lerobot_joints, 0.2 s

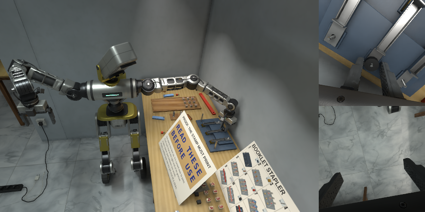R joints 3 124 20 112 130 -96 29, 317 -340 324, 0 0 -100, 0 100 0, 110. L joints 53 97 -75 53 107 -76 68, 221 733 58, 0 0 -100, -92 -40 0, 31. Torso joints 365. Base. Camera 1097 106 1009, -77 14 -63, 16 99 4
{"right_j1.pos": 2.6, "right_j2.pos": 123.7, "right_j3.pos": 20.2, "right_j4.pos": 111.6, "right_j5.pos": 129.9, "right_j6.pos": -95.9, "right_j7.pos": 29.2, "right_grip.pos": 100, "left_j1.pos": 53.3, "left_j2.pos": 97.0, "left_j3.pos": -75.2, "left_j4.pos": 53.0, "left_j5.pos": 106.7, "left_j6.pos": -75.7, "left_j7.pos": 68.1, "left_grip.pos": 28, "t1.pos": 365.2, "forward.pos": 0.0, "left.pos": 0.0, "turn_left.pos": 0.0}

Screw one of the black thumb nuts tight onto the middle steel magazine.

{"right_j1.pos": 2.7, "right_j2.pos": 123.7, "right_j3.pos": 20.2, "right_j4.pos": 111.7, "right_j5.pos": 129.9, "right_j6.pos": -95.9, "right_j7.pos": 29.2, "right_grip.pos": 100, "left_j1.pos": 52.2, "left_j2.pos": 96.5, "left_j3.pos": -75.7, "left_j4.pos": 52.6, "left_j5.pos": 107.8, "left_j6.pos": -74.5, "left_j7.pos": 82.2, "left_grip.pos": 21, "t1.pos": 365.2, "forward.pos": 0.0, "left.pos": 0.0, "turn_left.pos": 0.0}
